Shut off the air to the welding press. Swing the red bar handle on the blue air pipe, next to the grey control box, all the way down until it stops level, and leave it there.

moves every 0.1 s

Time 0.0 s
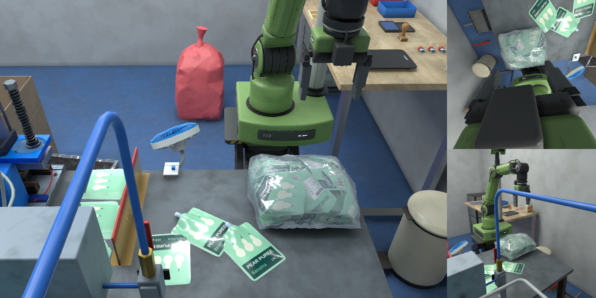C539 R554599417500600500400500500094e544547481

R499499501
R494501497499500500500
R487504490498500500500
R478508481493500500500
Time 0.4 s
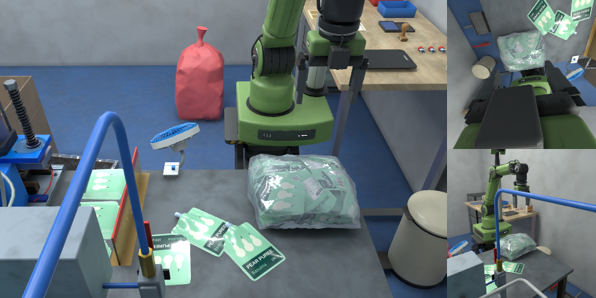C539 R552600415500600499400500500094e544547480

R472510474487500500500
R468511473483500499500
R466511473480500499496
R466511472479500500500
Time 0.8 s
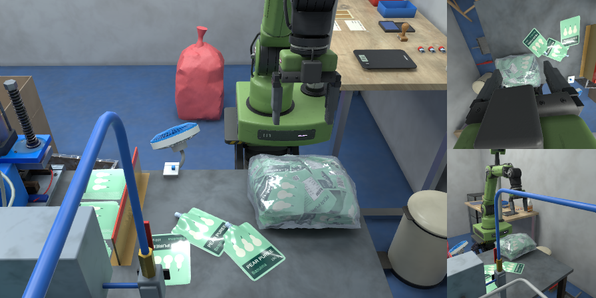C539 R538606402500597474400500500090e539546482

R465511473479500500494
R465511474479500500500
R464511475479500500491
R464511476479500500500
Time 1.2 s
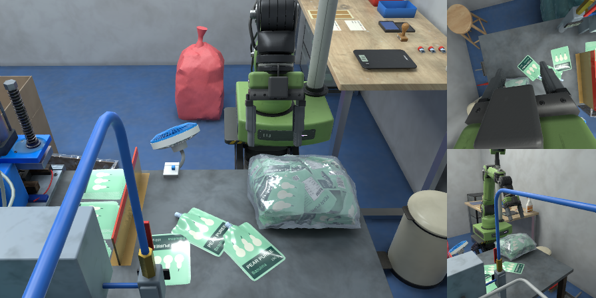C539 R526611392500587451400499500075e534545484

R463511478479500499490
R463511480479500499500
R462510482479500500491
R462510484479500500500
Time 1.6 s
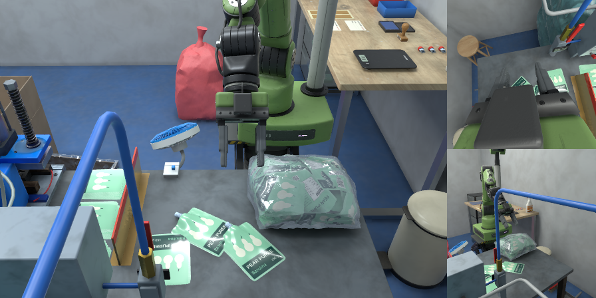C539 R509616383500567426400499500056e528547482

R462511485479500500493
R461511486479500499500
R461511488479500499495
R460510489479500499500
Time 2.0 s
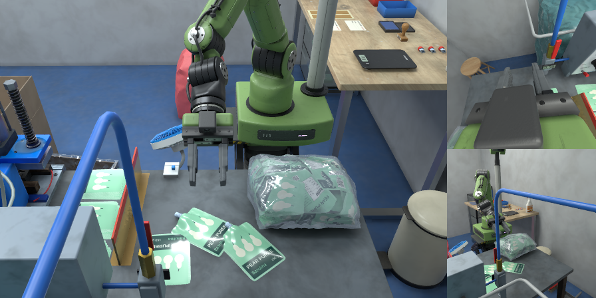C539 R493622377500543410400500500044e516554474

R461510490480500500500
R461510489480501500500
R464509488480501500500
R468508486482500500500
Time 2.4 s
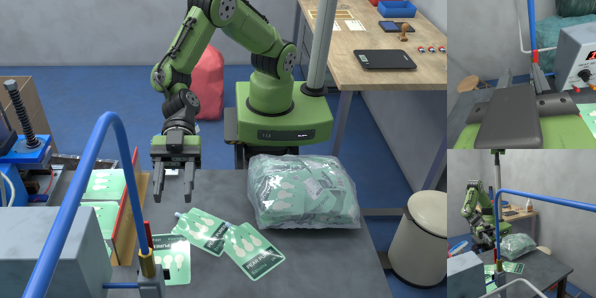C539 R479625373499520402400500501044e497569466

R475506485484500500500
R484503486487500500500
R491501488491500500500
R496499492494500500500
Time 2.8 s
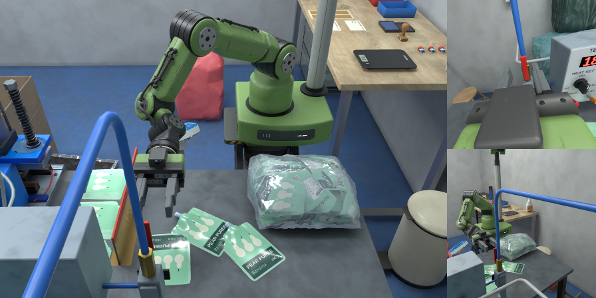C539 R471628366500501400400499500044e487584462

hold
R500499501
hold
hold
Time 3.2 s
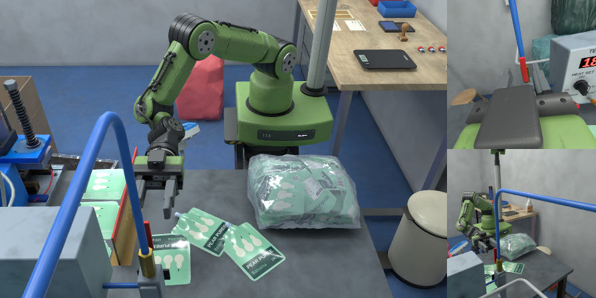C539 R470628366499499400400499501044e486586461

hold
R501498501
R502497501
hold
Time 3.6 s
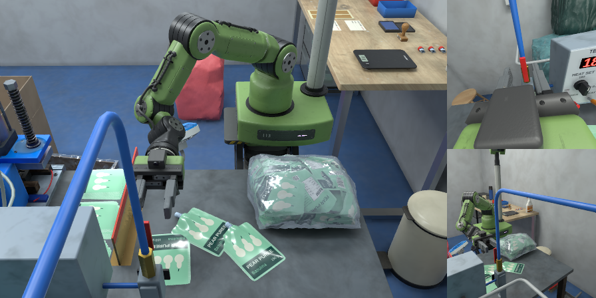C539 R470628366499500400400499501044e486586461

hold
hold
R499499493
R498499484
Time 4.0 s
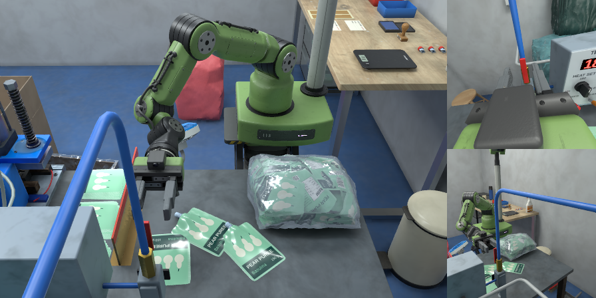C539 R470627365499499400400499501044e486586461

R498500478
R498500479
R499499484
R500499490
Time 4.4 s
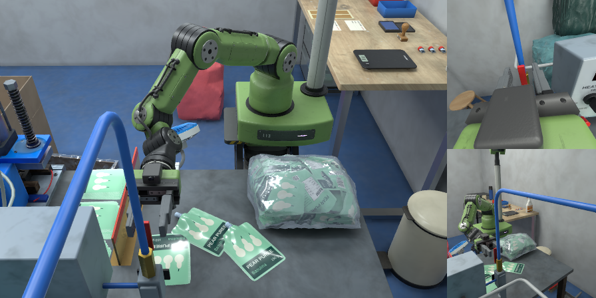C539 R469628355500500400400499500044e487590457

R500499496
R501498499
hold
R501498501500500500460
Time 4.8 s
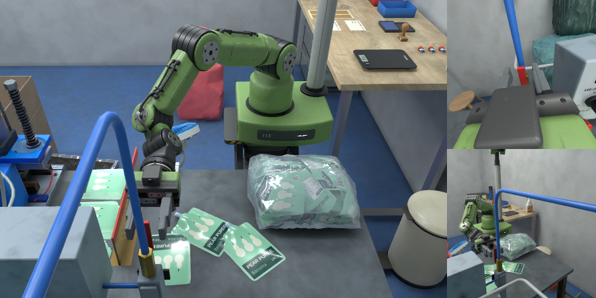C539 R469628354499500400400499501044e488591456

R500499501500500500460
R500498501500500500460
R500498501500500500460
hold
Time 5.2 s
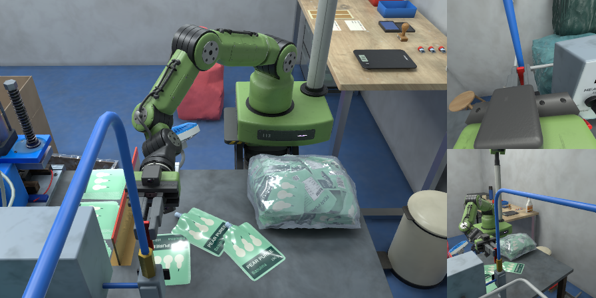C539 R469628354499500400400500501014e488590456

hold
hold
R503499501500500505500
R505499501500500510500
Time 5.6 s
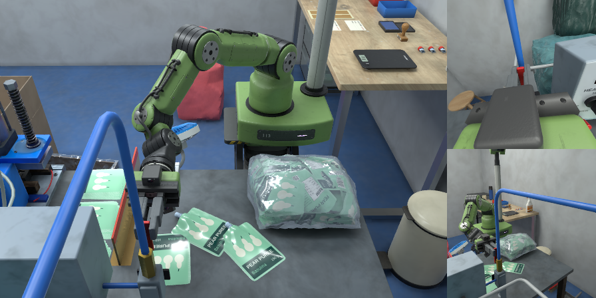C539 R469628354499500400400497501014e488590456

R508500501500500516500
R510500501500500520500
R510501501500500522500
R510502501500500522500
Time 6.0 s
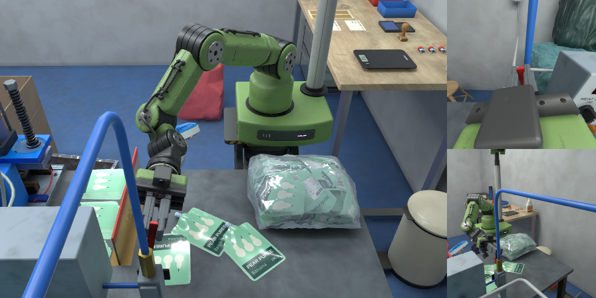C539 R473628354500500400404473500013e490589455

R510502501500500522500
R510503501500500522500
R509504501500500523500
R509504501500500522500
